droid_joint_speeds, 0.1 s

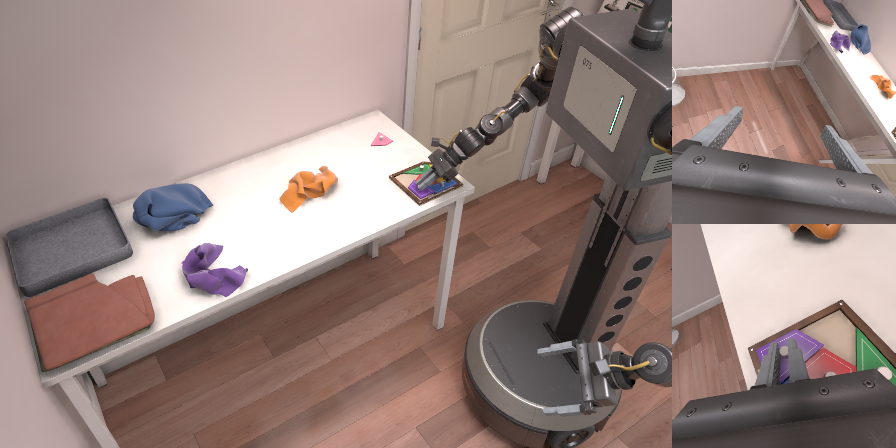R joints -28 34 -11 112 4 -34 -145, 386 -379 37, 74 -1 -67, -1 -100 -1, 12. L joints -29 75 10 107 -27 6 -101, 467 488 228, 67 -42 -62, -36 -90 23, 110. Torso joints 885. Base. Camera 1006 984 1255, -17 -71 -68, -97 26 -3

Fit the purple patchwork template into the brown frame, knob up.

[0.02, -0.02, -0.02, -0.08, 0.01, 0.06, -0.01, 1.00, 0.00, 0.00, 0.00, 0.01, 0.00, -0.01, 0.00, 0.00, 0.000, 0.000, 0.000, 0.00]
